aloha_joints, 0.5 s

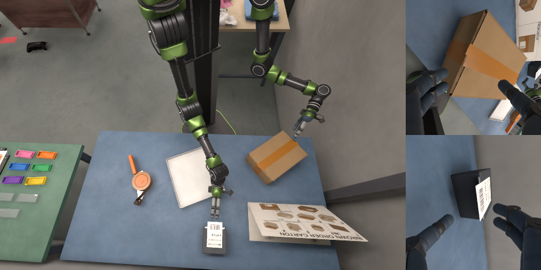R joints 6 13 64 -17 -53 40, 664 -373 863, 73 -56 -39, 29 -25 92, 59, tips 0 -39 145, 12 38 147, -12 38 147. L joints 26 7 86 74 -90 93, 551 247 958, 25 -49 -83, 38 -74 55, 75, tips 0 47 145, 12 -45 147, -12 -45 147. Torso joints 749. Base. Camera 676 -423 1910, -37 20 -91, 52 85 -3
[0.455, 0.128, 1.499, 1.287, -1.570, 1.626, 0.59, 0.000, 0.047, 0.145, 0.012, -0.045, 0.147, -0.012, -0.045, 0.147, 0.101, 0.219, 1.114, -0.292, -0.933, 0.696, 0.47, 0.000, -0.039, 0.145, 0.012, 0.038, 0.147, -0.012, 0.038, 0.147, 0.749, 0.000, 0.000, 0.000]

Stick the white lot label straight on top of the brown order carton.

[0.454, 0.128, 1.495, 1.288, -1.569, 1.625, 0.59, 0.000, 0.046, 0.145, 0.012, -0.045, 0.147, -0.012, -0.046, 0.146, 0.090, 0.230, 1.048, -0.348, -0.845, 0.711, 0.47, 0.000, -0.039, 0.145, 0.012, 0.038, 0.147, -0.012, 0.038, 0.147, 0.749, 0.000, 0.000, 0.000]
